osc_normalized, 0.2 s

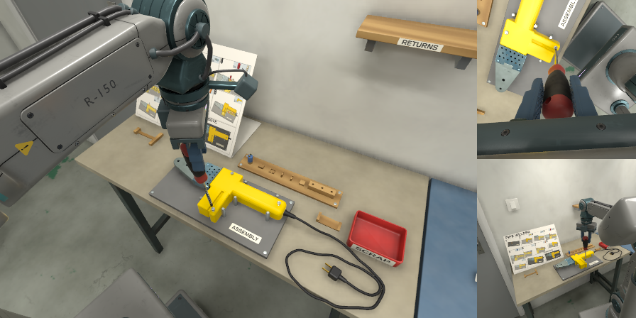R 371 76 232, -1 0 -100, -74 -68 0, 32. Camera 192 -193 567, 49 46 -74, 67 -74 -3

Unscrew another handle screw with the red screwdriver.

[0.010, 0.002, -0.001, -0.008, 0.002, -0.714, 0.58]
